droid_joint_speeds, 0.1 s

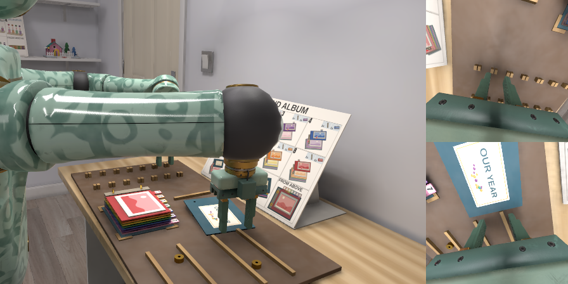R joints 109 37 -107 95 -113 90 -49, 545 -183 37, 0 1 -100, 99 -17 0, 50. L joints 97 39 -85 94 -132 112 -73, 555 194 67, 1 0 -100, -100 3 -1, 28. Torso joints 219. Camera 111 -741 401, 53 81 -25, 84 -54 5

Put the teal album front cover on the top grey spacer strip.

[-0.09, -0.03, -0.01, -0.04, -0.04, -0.08, 0.05, 0.55, 0.00, 0.00, 0.00, 0.00, 0.00, 0.00, 0.00, 0.75, 0.000]
